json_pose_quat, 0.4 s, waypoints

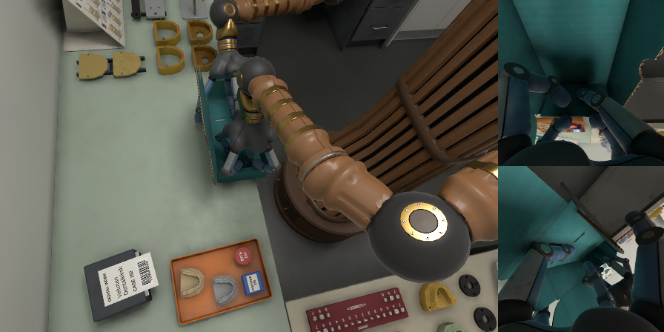R 594 -79 881, -1 81 -58, -1 58 81, 29, tips 0 -29 180, 112 0 177, 0 20 179, -115 0 177. L 599 100 884, 4 31 -95, -74 -63 -24, 17, tips 0 1 179, 35 0 132, 1 -35 134, -33 1 135. Base. Camera 743 398 1624, -19 -37 -91, -97 20 12
{"right": {"position": [0.594, -0.079, 0.881], "rotation": [0.003, 0.008, -0.890, -0.456], "gripper": 0.029, "thumb": [0.000, -0.029, 0.180], "index": [0.112, 0.000, 0.177], "middle": [0.000, 0.020, 0.179], "ring": [-0.115, 0.000, 0.177]}, "left": {"position": [0.599, 0.100, 0.884], "rotation": [0.153, -0.901, 0.403, 0.047], "gripper": 0.017, "thumb": [0.000, 0.001, 0.179], "index": [0.035, 0.000, 0.132], "middle": [0.001, -0.035, 0.134], "ring": [-0.033, 0.001, 0.135]}, "base": [0.000, 0.000, 0.000]}

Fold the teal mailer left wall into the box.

{"right": {"position": [0.595, -0.078, 0.877], "rotation": [0.003, 0.007, -0.886, -0.463], "gripper": 0.042, "thumb": [0.000, -0.041, 0.176], "middle": [0.000, 0.020, 0.180]}, "left": {"position": [0.599, 0.105, 0.872], "rotation": [0.186, -0.896, 0.401, 0.046], "gripper": 0.013, "thumb": [0.000, -0.001, 0.178], "middle": [0.000, -0.034, 0.133], "ring": [-0.034, 0.004, 0.142]}, "base": [0.000, 0.000, 0.001]}
